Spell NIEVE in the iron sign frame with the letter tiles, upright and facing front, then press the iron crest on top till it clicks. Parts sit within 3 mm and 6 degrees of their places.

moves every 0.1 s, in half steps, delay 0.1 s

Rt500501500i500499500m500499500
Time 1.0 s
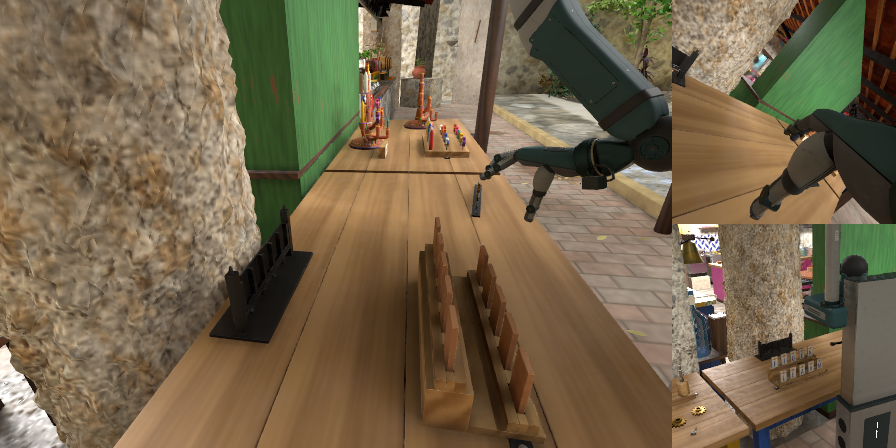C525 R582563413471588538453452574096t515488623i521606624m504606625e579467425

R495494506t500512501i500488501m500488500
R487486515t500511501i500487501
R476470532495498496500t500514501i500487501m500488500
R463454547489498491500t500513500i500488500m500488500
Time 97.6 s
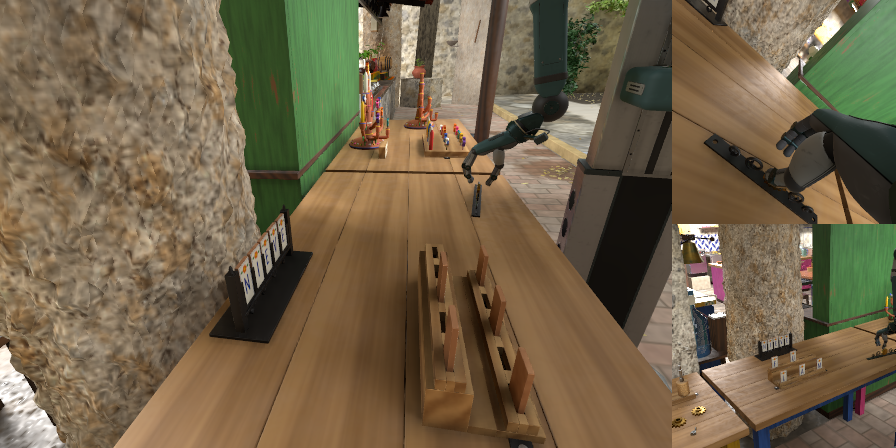C525 R599579489491599505408490538031t516524624i522570625m505569625e624442482

R500500498 B477500500
B489500500
hold
hold
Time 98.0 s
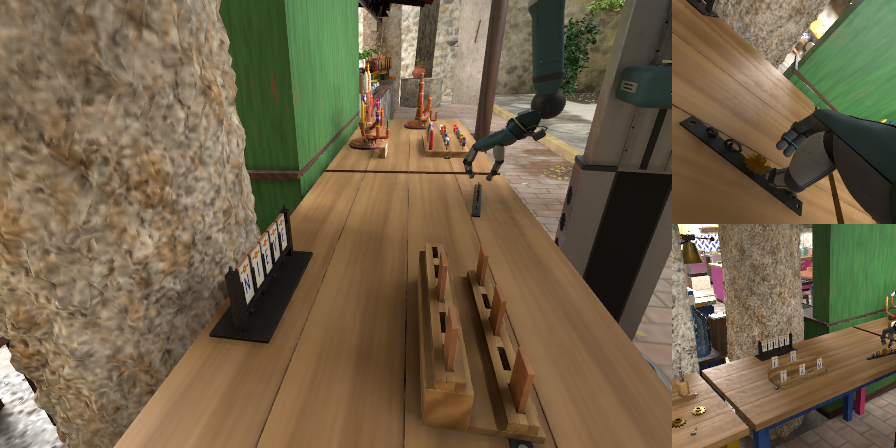C525 R602579495492599506408490538031t516524624i522570625m505569625e626442488

hold
hold
hold
hold
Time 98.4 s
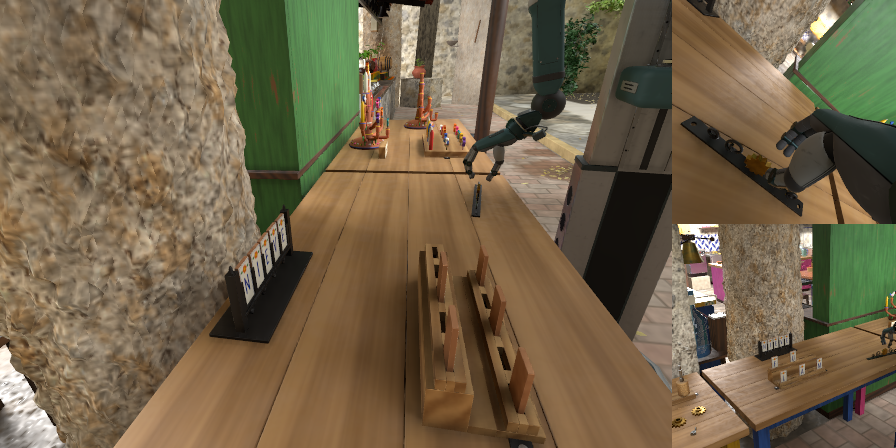C525 R602579494492599506408490538031t516524624i522570625m505569625e626442487

R498508494500498500500t499505500i499497500m500496500
R496518492500496500500
R494530490i500497500m500496500
R494536490500496500500t500504500i500497500m500496500
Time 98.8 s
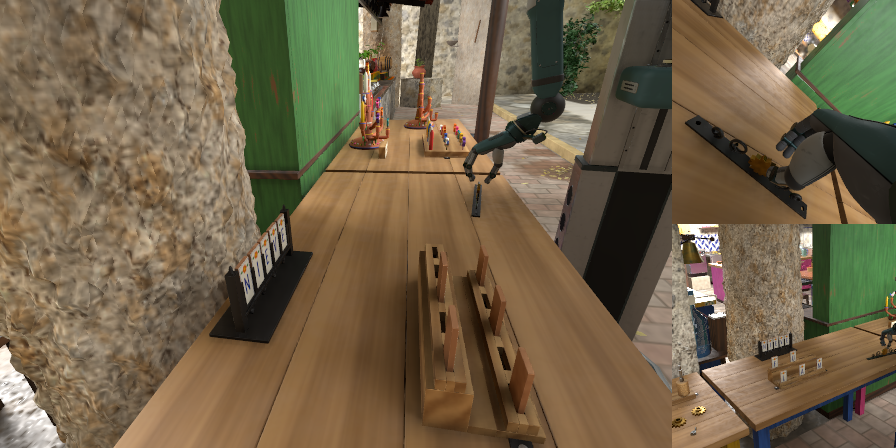C525 R601583493492599506407490536023t515528624i521567625m505566625e624445487

R496532494t500504500i500497500m500496500
R500522498i500497500m499496500
R500512500t500504500i500497500m499496500
Rt500504500i500497500m500496500
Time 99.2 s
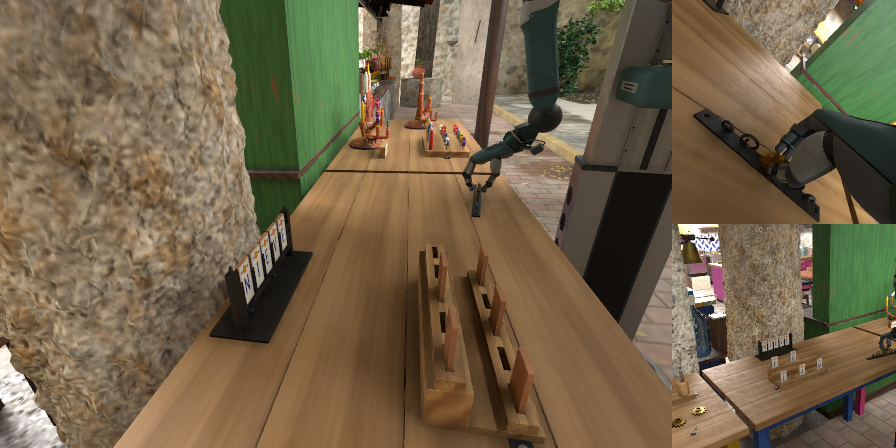C525 R600588492492599506407490535015t515532624i521564625m504561625e621451487

Rt500504500i500497500m500496500
Rt500504500i500496500m500496500
Rt500499500m500496500
Ri500496500m500496500
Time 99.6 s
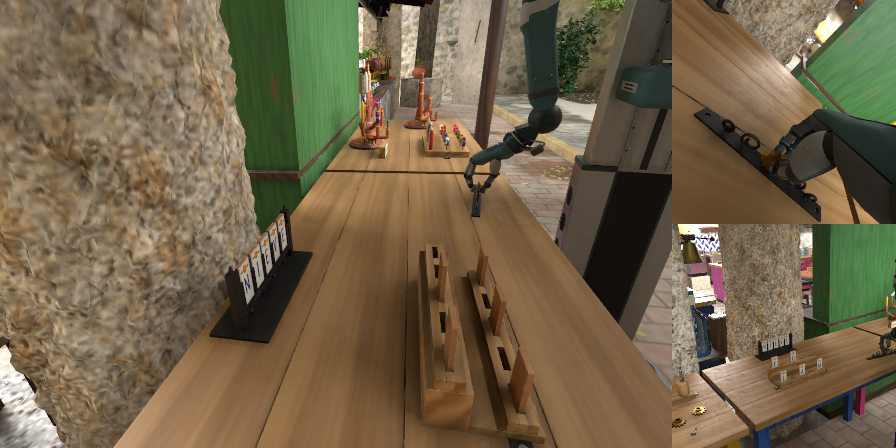C525 R600588492492599506407490535008t515535625i521560625m504556625e621451487

Ri500496500m501500500
Ri500496500m500501500
Ri500496500
Ri500496500
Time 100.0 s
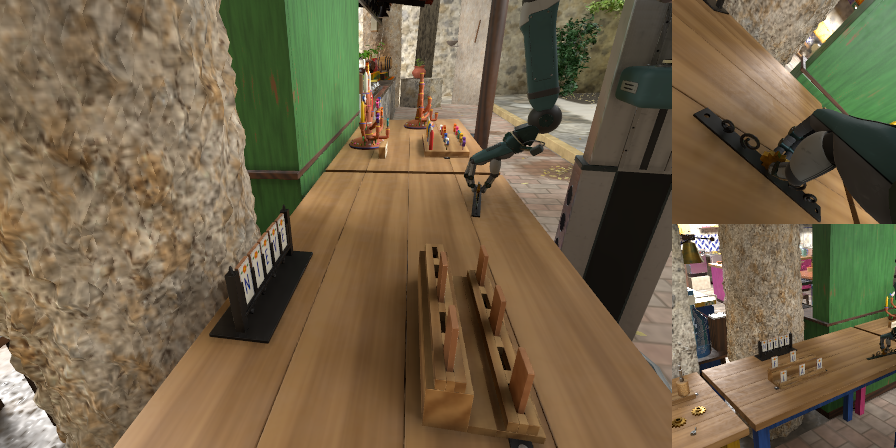C525 R600588492491599506407490535007t515534624i521556625m504556625e621451487

Rt501509498i500495499m500497499
Rt503527489i499484492m501491496
R502500500t506541477i498474484m501485492
R502500500500500498500t507544472i497471481m501485491
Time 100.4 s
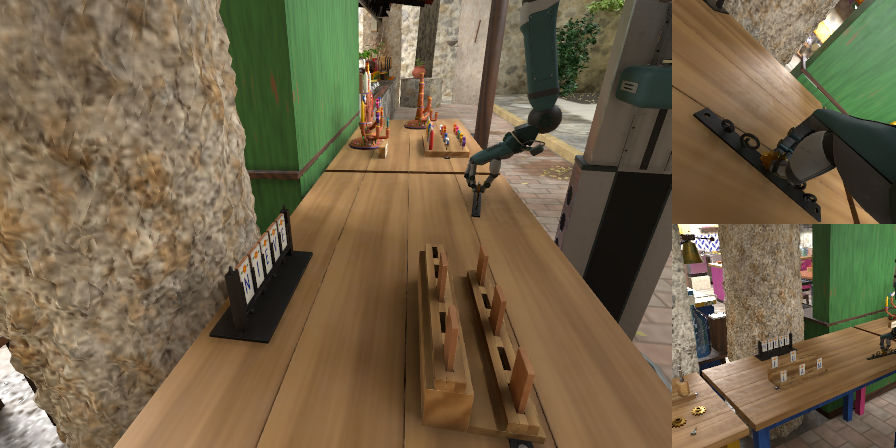C525 R600588492492599506407490535002t516537624i522554625m505555625e621451488

R502498500i497470482m500484491
hold
hold
hold
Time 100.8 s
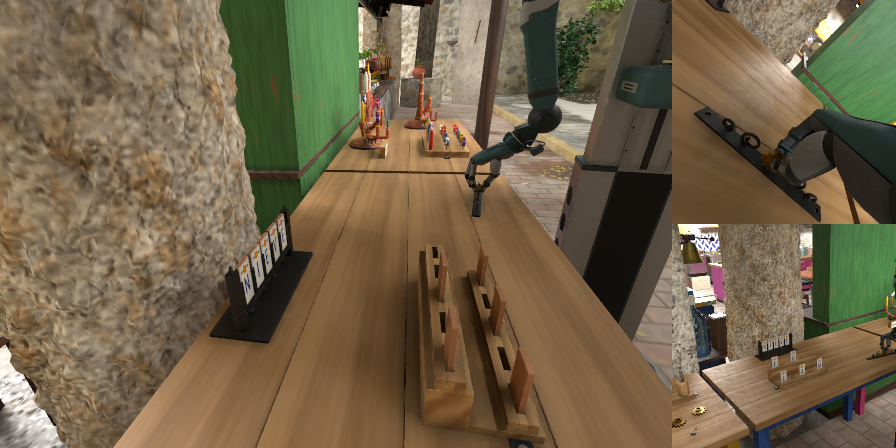C525 R601588492492600506407491535001t516538623i521554625m507555625e622451488

hold
hold
R500496500
hold
hold
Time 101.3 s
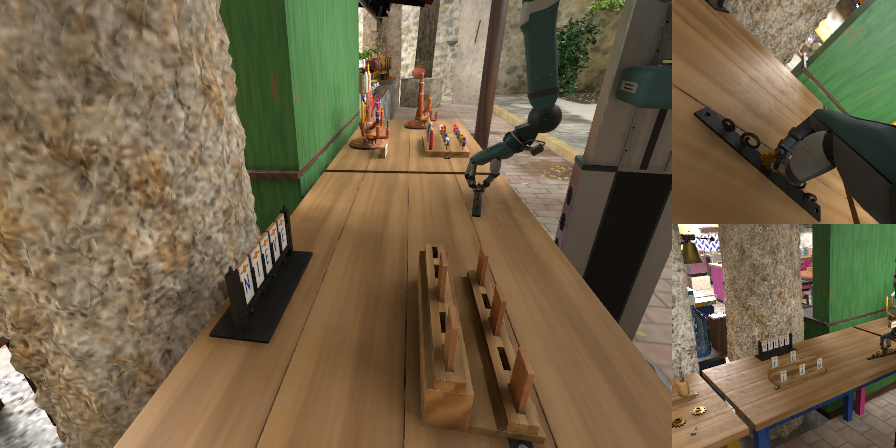C525 R601588492492600506407491535001t516538623i521554625m508555625e622450487

hold
Rt508542474m498483491
Rm498483490
hold
Ri498469481
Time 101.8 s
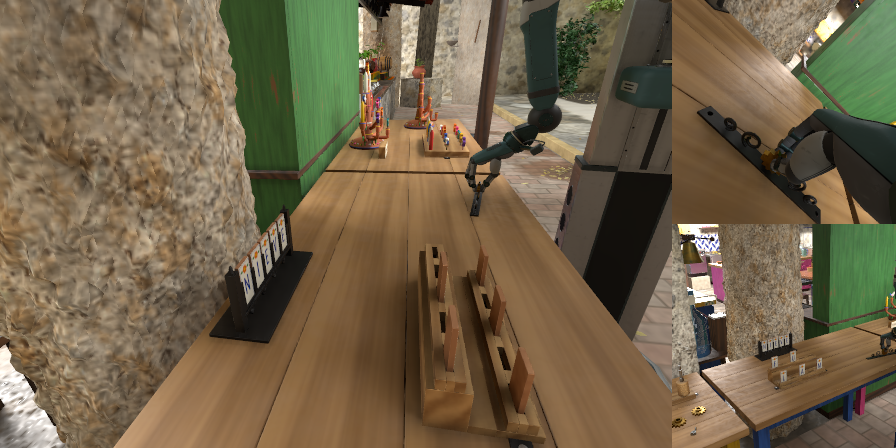C525 R601588492492600506407491535001t516538623i521555625m503553624e622450487

Rt506542474
hold
hold
hold
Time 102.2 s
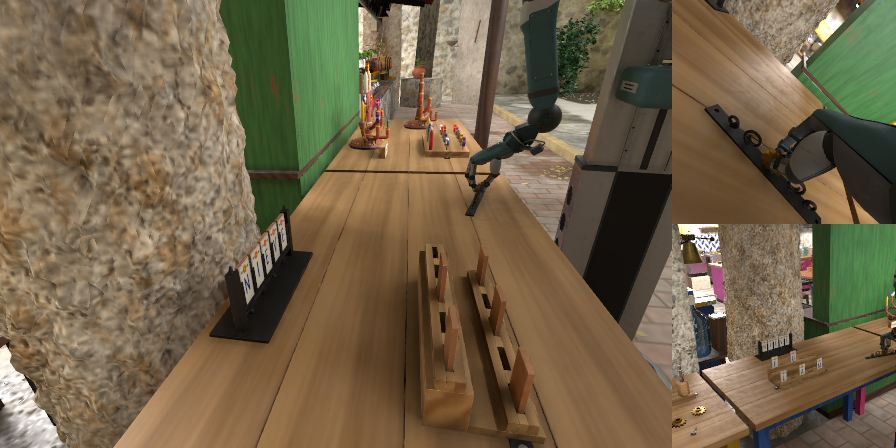C525 R601588492492600506407491535001t516538623i521555625m502553624e622450487

hold
R502488500498502500500
R502476500
R500458500
R500440500
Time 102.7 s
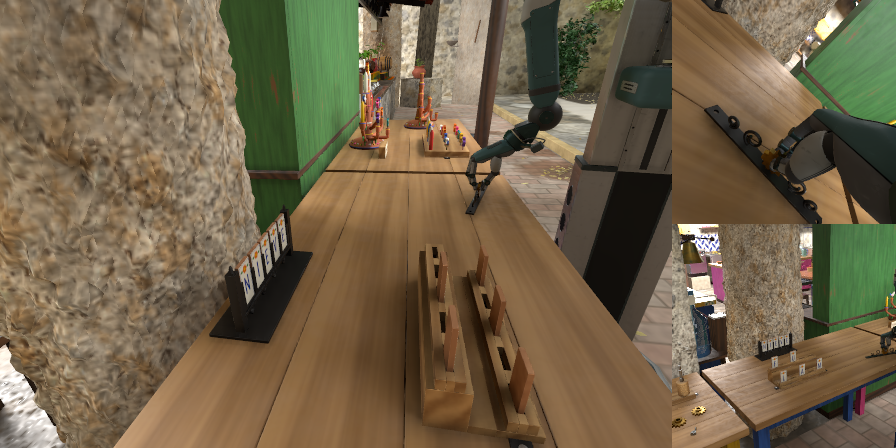C525 R601585492492600505407491536001t516538623i521555625m502553624e624446487

R500420500
R498404500
R490394498500498500500
R478394494500496500500
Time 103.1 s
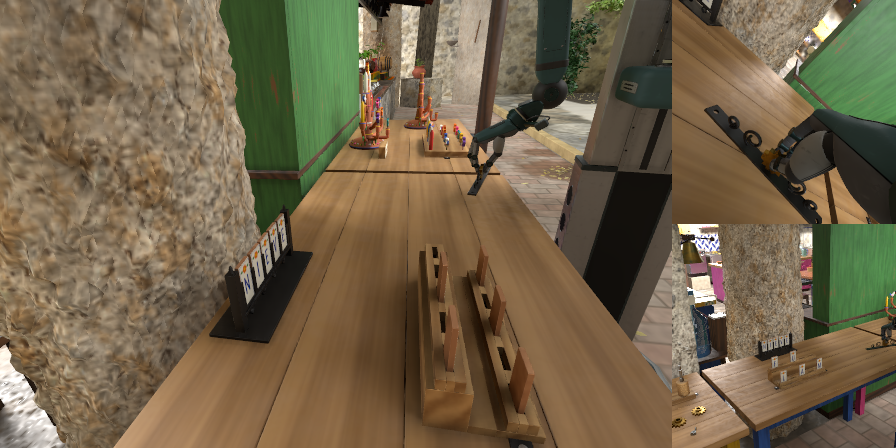C525 R600568492492600505407491536001t516538623i521555625m502553624e636427481

R452406489500492500500
R426426483500488500500
R404454479500486500500
R394476476500486500500
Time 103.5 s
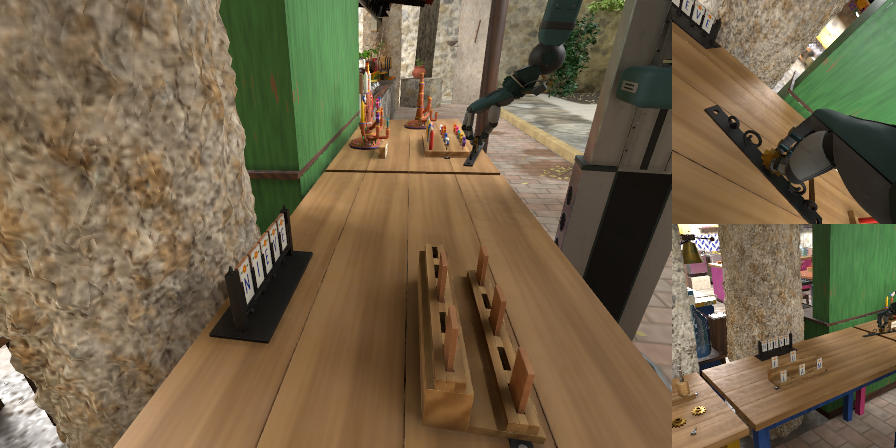C525 R589550490492600505405491530001t516538623i521555625m502553624e645416474

R390490474500488502500
R390496472500488502500
R390498472500488502500
R390498472500490502500
